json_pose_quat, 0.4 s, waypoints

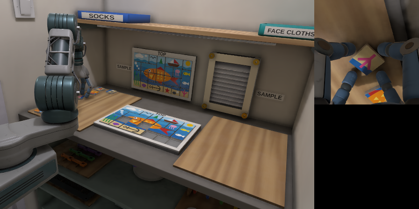R 584 225 31, 0 0 -100, 93 37 0, 58, tips 0 -38 158, 38 0 158, 0 39 158, -39 0 157. Base. Camera -266 -631 455, 84 40 -37, 45 -89 6
{"arm": {"position": [0.584, 0.225, 0.031], "rotation": [0.000, 0.563, 0.827, 0.000], "gripper": 0.058, "thumb": [0.000, -0.038, 0.158], "index": [0.038, 0.000, 0.158], "middle": [0.000, 0.039, 0.158], "ring": [-0.039, 0.000, 0.157]}, "base": [0.000, 0.000, 0.000]}

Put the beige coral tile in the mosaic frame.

{"arm": {"position": [0.584, 0.225, 0.026], "gripper": 0.039, "thumb": [0.000, -0.028, 0.158], "index": [0.028, 0.000, 0.158], "middle": [0.000, 0.028, 0.158], "ring": [-0.030, 0.000, 0.157]}}
